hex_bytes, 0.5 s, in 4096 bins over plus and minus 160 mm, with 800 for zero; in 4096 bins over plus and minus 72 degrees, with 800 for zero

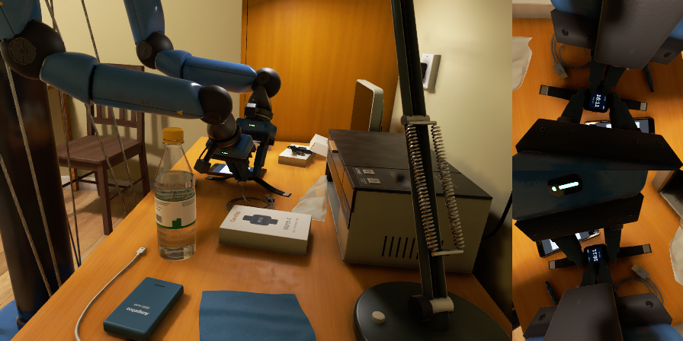R -22 307 829, 25 82 52, 90 0 -43, 9. L -11 306 852, -18 91 -38, -91 0 43, 45. Base. Camera 351, 1 34 94, 100 -4 0

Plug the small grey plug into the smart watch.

78A7FE8B47FD8097FDC597B27FF8D2800800800A00800800800
